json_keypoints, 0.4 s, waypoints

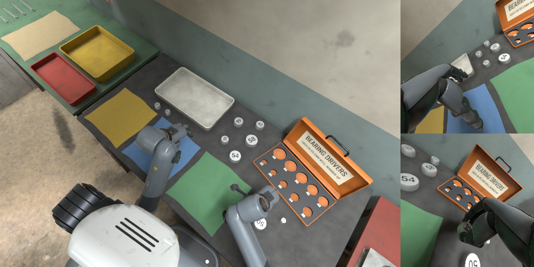R 438 -163 70, 1 0 -100, 92 -39 1, 23, tips 17 26 123, 25 65 125, 6 66 125, -14 42 57. L 420 200 173, 0 0 -100, -100 0 0, 96, tips 17 13 122, 29 -106 123, 6 -107 125, -18 -107 121. Base. Camera 133 -75 977, 40 26 -88, 54 -84 0
{"right": {"points": [436.9, -162.9, 189.8, 418.4, -154.2, 69.7, 457.4, -171.0, 70.0], "thumb": [16.8, 26.3, 123.5], "index": [25.1, 64.8, 124.9], "middle": [5.6, 65.7, 124.9], "ring": [-13.5, 42.3, 56.7]}, "left": {"points": [420.4, 200.2, 292.6, 362.4, 200.1, 172.6, 478.4, 200.1, 172.6], "thumb": [16.9, 12.7, 122.0], "index": [29.1, -106.0, 123.5], "middle": [5.6, -106.9, 124.6], "ring": [-18.0, -107.0, 121.0]}, "base": [0.0, 0.0, 0.000]}

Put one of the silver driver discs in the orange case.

{"right": {"points": [475.2, -207.6, 192.0, 463.5, -201.9, 71.9, 489.0, -212.9, 72.1], "thumb": [18.8, 45.3, 118.5], "index": [24.1, 54.8, 121.8], "middle": [5.6, 54.8, 120.9], "ring": [-13.5, 43.1, 55.8]}, "left": {"points": [420.7, 199.8, 292.7, 362.7, 199.8, 172.7, 478.7, 199.8, 172.7]}, "base": [0.1, 0.0, 0.000]}
